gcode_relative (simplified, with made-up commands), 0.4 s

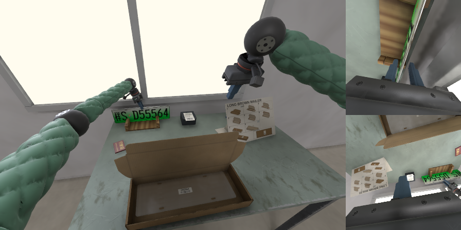R 573 -303 1327, 34 0 -94, -2 100 -1, 0. L 1086 114 1016, 1 -29 -96, 100 2 0, 30. Base. Camera 154 -16 1536, 83 -11 -55, -14 -99 0

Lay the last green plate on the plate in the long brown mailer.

T1 G91 G1 X-0.1 Y0.4 Z0.1
T2 G91 G1 X-0.2 Y0.4 Z-15.6
